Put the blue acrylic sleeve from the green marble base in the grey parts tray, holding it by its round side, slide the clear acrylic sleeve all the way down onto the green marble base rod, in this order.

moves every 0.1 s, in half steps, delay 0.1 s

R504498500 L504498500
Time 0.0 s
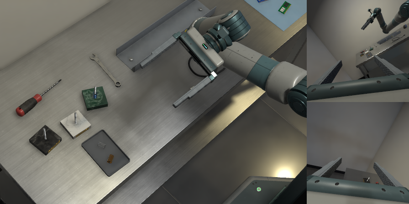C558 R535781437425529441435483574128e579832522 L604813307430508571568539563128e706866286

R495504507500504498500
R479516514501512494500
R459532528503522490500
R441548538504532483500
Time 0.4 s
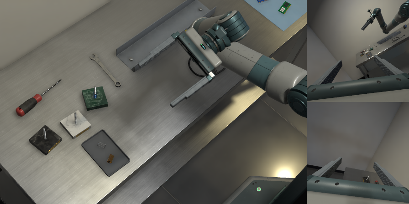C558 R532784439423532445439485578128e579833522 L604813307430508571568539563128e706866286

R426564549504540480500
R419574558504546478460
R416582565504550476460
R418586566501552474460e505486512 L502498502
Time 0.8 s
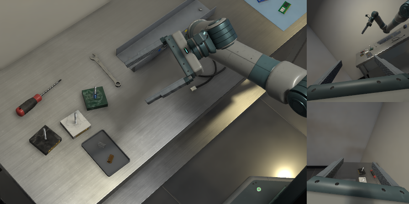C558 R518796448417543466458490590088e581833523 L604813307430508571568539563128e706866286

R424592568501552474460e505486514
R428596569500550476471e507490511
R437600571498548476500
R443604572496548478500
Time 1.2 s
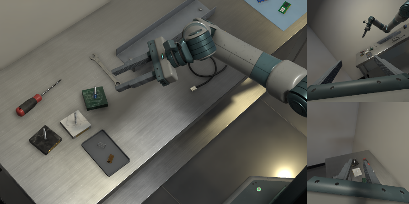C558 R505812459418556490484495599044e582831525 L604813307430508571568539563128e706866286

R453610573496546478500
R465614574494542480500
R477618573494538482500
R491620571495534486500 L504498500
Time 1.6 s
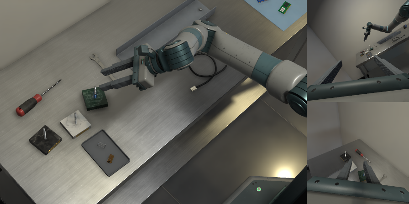C558 R498831471425565507508498600044e585836525 L604813307430508571568539563128e706866286

R505620568495528488500e547558507
R518618563497522492500
R528606556497516494500
R531590547498510496500
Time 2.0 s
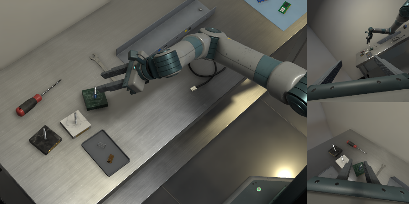C558 R499852482430570516522500597044e594847526 L604813307430508571568539563128e706866286

R530568535
R525548526
R519530514
hold
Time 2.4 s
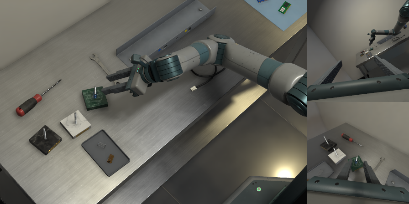C558 R503862487431571517524500597044e603855527 L604813307430508571568539563128e706866286

hold
hold
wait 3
R504494500
hold
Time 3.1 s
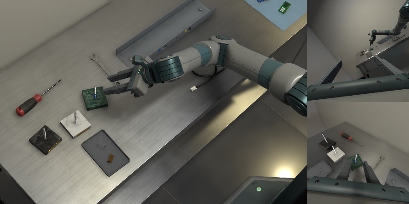C558 R503862487431571517524500597044e603855527 L604813307430508571568539563128e706866286

hold
hold
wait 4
R492512501
R480526500500502500492
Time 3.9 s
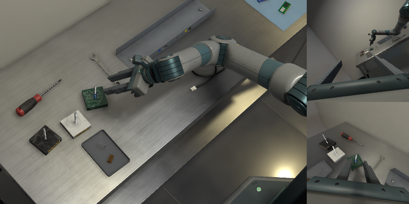C558 R503862487431571517524500597044e603855527 L604813307430508571568539563128e706866286

R466546499
R458556500
R460558502
R464554504
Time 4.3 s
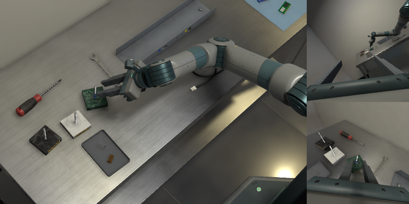C558 R497870487432571518525500597036e602856526 L604813307430508571568539563128e706866286

R474542505
R482530504e500502498
R492518503
hold
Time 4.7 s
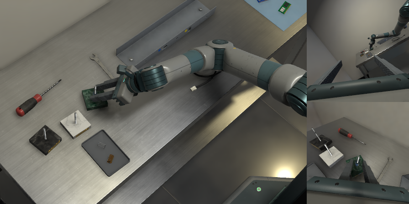C558 R493877488432571518525500597036e602858525 L604813307430508571568539563128e706866286

hold
R502498500
R502496500502500500500
hold
R502496500
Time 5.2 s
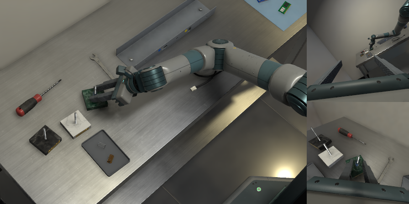C558 R492878488432571518525500597036e602858525 L604813307430508571568539563128e706866286

hold
R502498500500500500464
hold
hold
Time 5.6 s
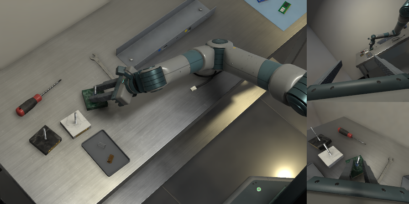C558 R492878488432571518525499597015e602857525 L604813307430508571568539563128e706866286

hold
R504490500
R504478500
R502460500
R502442500
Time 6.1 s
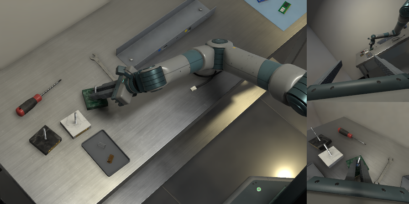C558 R492877488432571518525499597015e601857525 L604813307430508571568539563128e706866286

R502428500
R502418500
R504414500
R504412502
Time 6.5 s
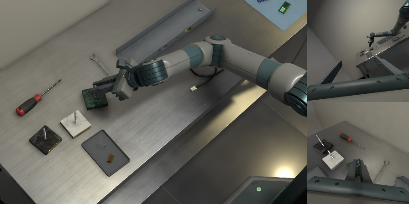C558 R492865488432571518525499597015e597852526 L604813307430508571568539563128e706866286

R503422490500498500500
R503440468500494500500
R500466438500486500500
R499496410500480502500
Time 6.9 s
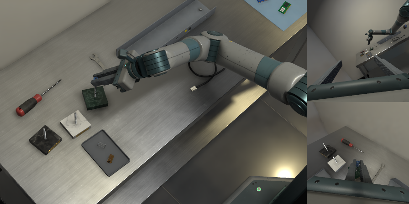C558 R492854485432571517523499597015e591846525 L604813307430508571568539563128e706866286

R499520392500476502500e471480489
R501536383498474500500
R500540379498474500500
R502544377498472500500
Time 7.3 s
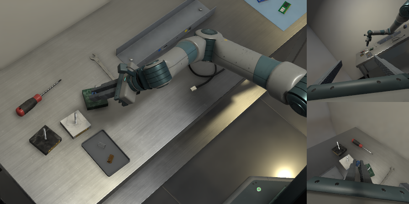C558 R492856470430570510512499599015e587844524 L604813307430508571568539563128e706866286

R502546381498474500500
R501550389498474500500
R501554407498478500500
R503560429498484500500
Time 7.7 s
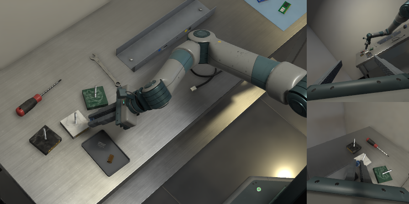C558 R491864450429571499498499600015e582842519 L604813307430508571568539563128e706866286

R504556455498488500500
R504546478
R503530492
hold
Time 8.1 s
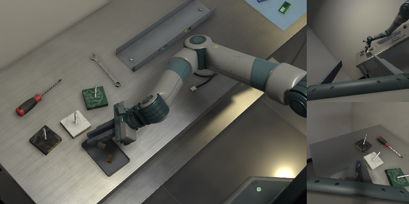C558 R491874440430571493490500599015e581846516 L604813307430508571568539563128e706866286

hold
hold
hold
R502508500
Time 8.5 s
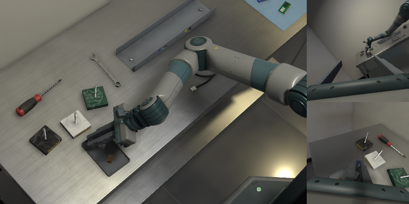C558 R491876440430571493490500599015e582847516 L604813307430508571568539563128e706866286

R502520500
R502528500
R504528500
R504522500
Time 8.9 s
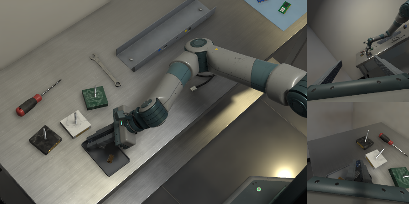C558 R491880440430571493490500599015e583849516 L604813307430508571568539563128e706866286

R502516500
R502508500
hold
hold
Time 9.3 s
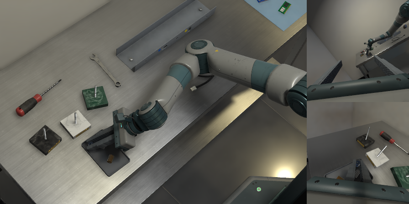C558 R491882440429570493490500599015e584850516 L604813307430508571568539563128e706866286

R502502500
Re496496498
R502504500
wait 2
R502498500500500500500
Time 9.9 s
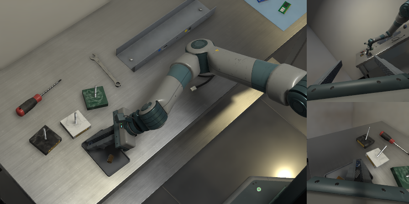C558 R491882440429570493490500599015e583850516 L604813307430508571568539563128e706866286

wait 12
R502498500500500500515
hold
hold
hold
hold
hold
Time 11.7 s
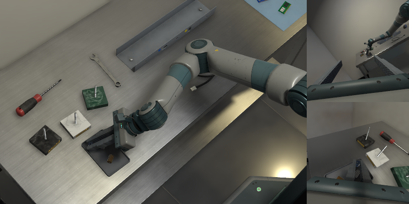C558 R491883440429570493490500599030e583850516 L604813307430508571568539563128e706866286

R504488502
R510474501
R516456502508494499500
R524436502524482502500
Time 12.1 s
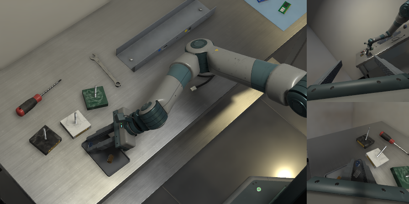C558 R492881440429570493490500599030e583848517 L604813307430508571568539563128e706866286

R526434501544466502500
R526452499564450502500
R524474500581438502500
R522488500588432499500
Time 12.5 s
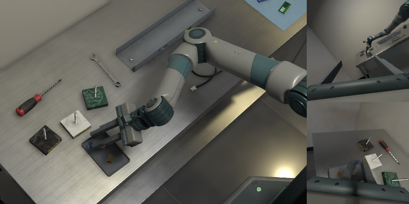C558 R496872440429571497470473591030e576830519 L604813307430508571568539563128e706866286

R522494500592430497500
R522496502592428493500
R522496500591428489510
R522494500591428487500
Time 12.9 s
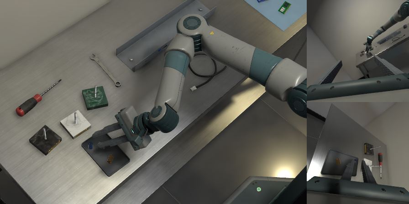C558 R499871440430571507439436547030e570820517 L604813307430508571568539563128e706866286

R522496498591428485500
R522496498589426481500
R522496498588426479500
R522496498588426477500
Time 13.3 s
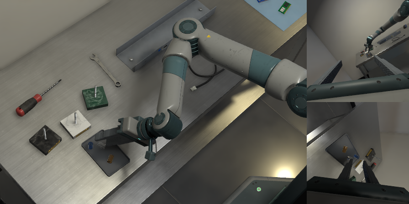C558 R502871440432571515427434481040e567822512 L604813307430508571568539563128e706866286

R524496498588428473500
R522496498586428472500
R520500498580434472500
R518508498570442473500
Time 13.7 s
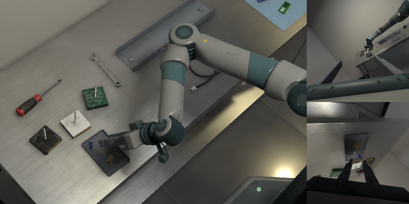C558 R505870439434572523440469426040e564823507 L604813307430508571568539563128e706866286

R516516498554454479500
R510524499533472487500
R508522499516486494500
R506516501
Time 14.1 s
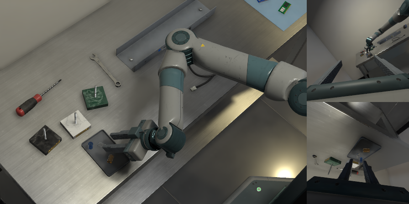C558 R507874439436572528459499409040e562825504 L604813307430508571568539563128e706866286

R504506502502498500500
hold
hold
hold
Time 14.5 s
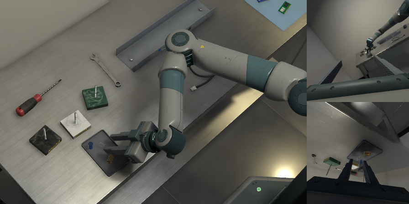C558 R507875439436572528460500408040e563826504 L604813307430508571568539563128e706866286

R502496500
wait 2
R492508503500500500492
R480520506
R473530511
R471534511
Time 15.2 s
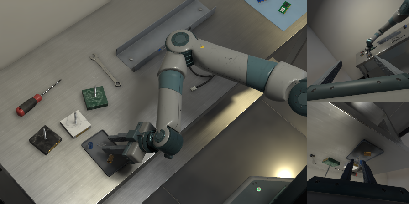C558 R505878440436572528460501408032e563826504 L604813307430508571568539563128e706866286

R477530510
R485522508
R492512505
hold
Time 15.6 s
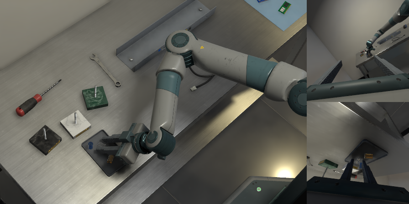C558 R501883441436572528460501408032e563827505 L604813307430508571568539563128e706866286

hold
hold
hold
R502496500498502500468
hold
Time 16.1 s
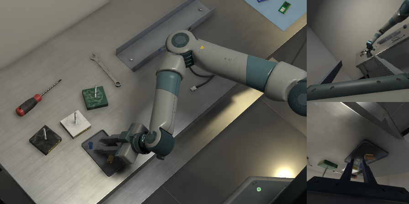C558 R501883441436572528460501408030e563827505 L604813307430508571568539563128e706866286

hold
R502498500500500502500
R504488500
R504472500
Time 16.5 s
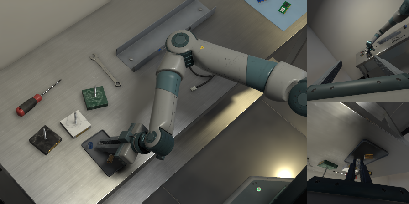C558 R501883441436572528460500408015e563827505 L604813307430508571568539563128e706866286

R502450504496504502500
R501430510490510505500
R500426520475526511500
R497434534458544518500
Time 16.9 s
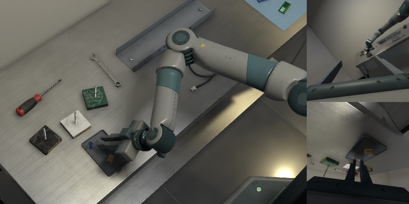C558 R501875442436572528457496410015e563822507 L604813307430508571568539563128e706866286

R495450547442560524500
R493460555432570529500
R494466557429572531500
R494470559427574531500
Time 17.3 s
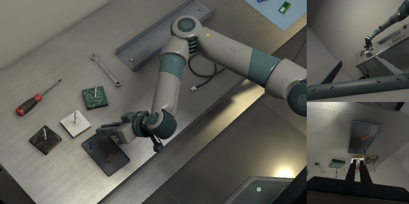C558 R499867450435571526433462437015e567812515 L604813307430508571568539563128e706866286

R494470559427574529500
R494470559424574528500
R494470557424574528500
R494470557422574528500
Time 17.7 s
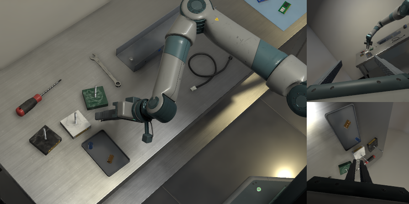C558 R498863460434571524426433491015e572793522 L604813307430508571568539563128e706866286

R494470559422576528500
R494470561422576526500
R494470559422574526500
R494472559422574526500
